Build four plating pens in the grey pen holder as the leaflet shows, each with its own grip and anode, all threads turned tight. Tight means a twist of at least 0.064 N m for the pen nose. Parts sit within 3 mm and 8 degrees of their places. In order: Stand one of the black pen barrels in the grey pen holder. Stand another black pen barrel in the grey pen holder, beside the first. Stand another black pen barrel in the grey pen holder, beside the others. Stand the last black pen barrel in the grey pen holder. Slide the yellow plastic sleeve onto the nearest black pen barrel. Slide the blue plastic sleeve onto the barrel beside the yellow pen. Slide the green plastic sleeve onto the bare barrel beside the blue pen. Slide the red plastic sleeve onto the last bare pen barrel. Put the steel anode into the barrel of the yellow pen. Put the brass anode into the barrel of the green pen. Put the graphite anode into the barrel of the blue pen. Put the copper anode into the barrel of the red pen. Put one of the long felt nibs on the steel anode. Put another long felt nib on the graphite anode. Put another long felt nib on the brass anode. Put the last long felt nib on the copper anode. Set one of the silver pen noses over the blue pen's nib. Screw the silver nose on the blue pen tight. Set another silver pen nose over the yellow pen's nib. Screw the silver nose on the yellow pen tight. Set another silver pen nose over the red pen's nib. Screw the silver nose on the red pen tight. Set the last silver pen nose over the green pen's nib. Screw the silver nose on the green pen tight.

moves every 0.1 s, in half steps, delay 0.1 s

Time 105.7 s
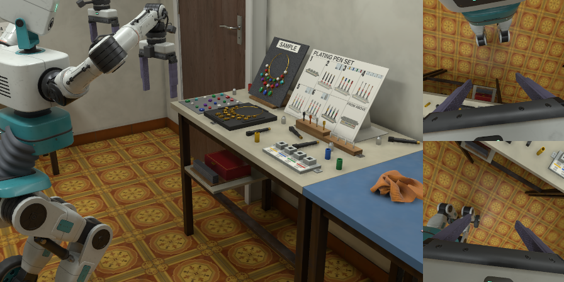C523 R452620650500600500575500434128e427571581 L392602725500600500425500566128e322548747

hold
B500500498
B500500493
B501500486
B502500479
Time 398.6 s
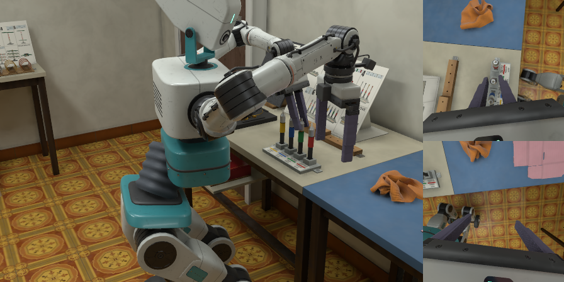C523 R573620525500600500526500403128e514571482 L573647632524594475428500430030e523582715

L500454500502498500500e493472493
L498442502507488505500e497458478
L499444504510476513504e505454463
L500460502515462520500
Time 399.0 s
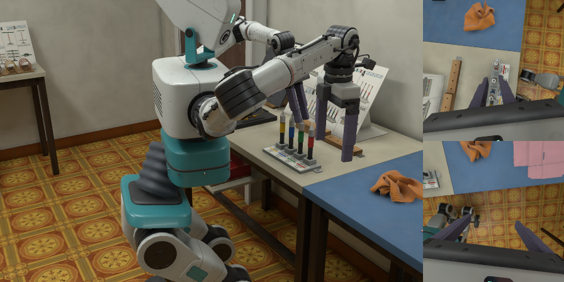C523 R573620525500600500526500403128e514570482 L572639632524595478431500427030e522577713

L502478502518454526500
L500498500516454526500
L498510500514460524500
L498514500509470519500
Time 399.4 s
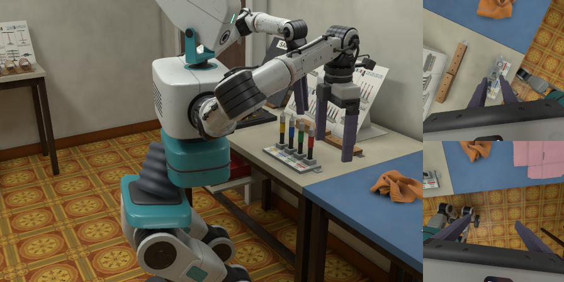C523 R573620525500600500526500403128e514570482 L573634632510599495457500410034e527569700

L498510500506480513500
L498506500503490506500
hold
hold
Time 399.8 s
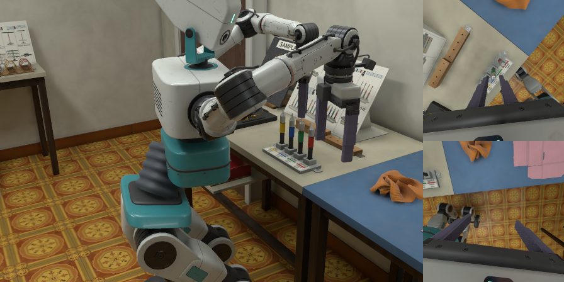C523 R573620525500600500526500403128e514571482 L572636632500600500473500404034e530569694

L500500500500500500500
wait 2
L500514500500500500496
L500530500
L500538502
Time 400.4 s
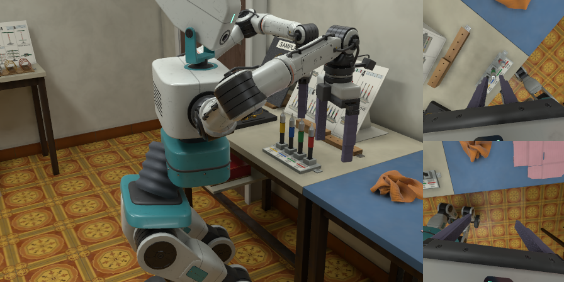C523 R573620525500600500526500403128e514571482 L572637632500600500473500404034e530570694

L500538502
L500532500
L500526500
L500514500
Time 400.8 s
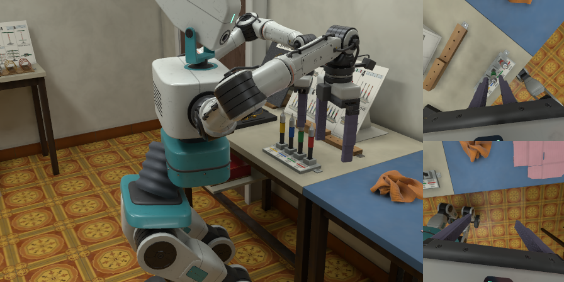C523 R573620525500600500526500403128e514571482 L572645632500600501473500404030e532573695

L500506500
hold
L500500500500500500470
hold
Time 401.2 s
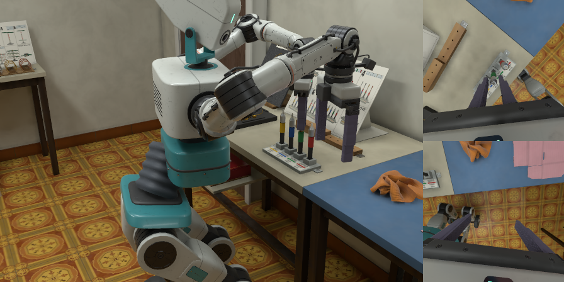C523 R573620525500600500526500403128e514571482 L572647632500600500473500404030e532574696

hold
hold
hold
hold
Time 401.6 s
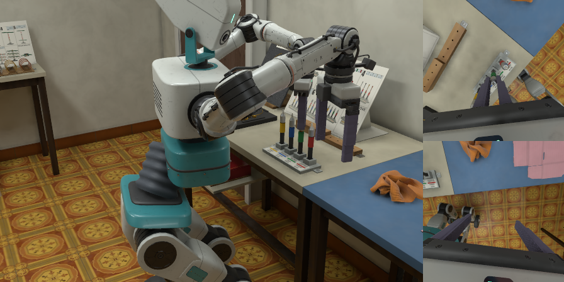C523 R573620525500600500526500403128e514571482 L572647632500600500473500404018e532574696

hold
L500502500
hold
L500504500
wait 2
L500504500500530500500
L500504500500560500500
L500504500500582500500e505514505
L500504500500594500500
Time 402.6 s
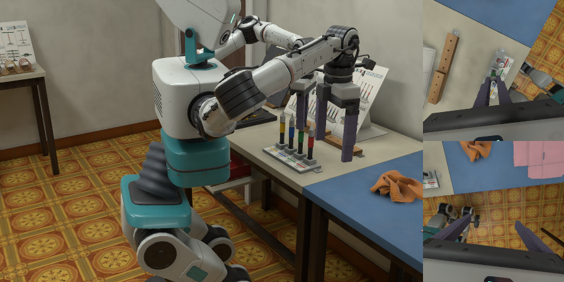C523 R573620525500600500526500403128e514571482 L572647632500600500446500416018e533576696

L500504500500600500500
L500504500500602500500
L500504500500602502500
L500504500500600502500
